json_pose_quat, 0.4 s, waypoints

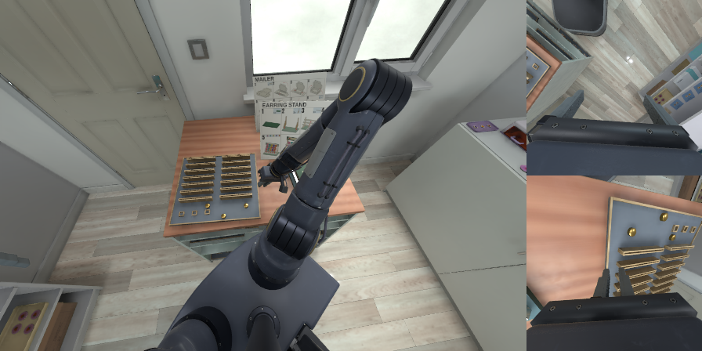R 304 -340 91, 37 27 -89, 45 79 42, 16. L 471 358 300, 0 0 -100, 0 100 0, 110. Base. Head -46 56. Camera 22 -51 756, 39 -40 -83, -72 -69 0
{"right": {"position": [0.304, -0.340, 0.091], "rotation": [0.142, 0.267, 0.935, 0.187], "gripper": 0.016}, "left": {"position": [0.471, 0.358, 0.300], "rotation": [0.001, 0.000, -1.000, 0.000], "gripper": 0.110}, "base": [0.000, 0.000, 0.000], "head": [-0.803, 0.975]}

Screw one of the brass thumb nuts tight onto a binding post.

{"right": {"position": [0.383, -0.206, 0.075], "rotation": [0.054, 0.225, 0.970, 0.077]}, "left": {"position": [0.471, 0.358, 0.301], "rotation": [0.000, 0.000, -1.000, 0.000]}, "base": [0.000, 0.000, 0.001], "head": [-0.802, 0.975]}
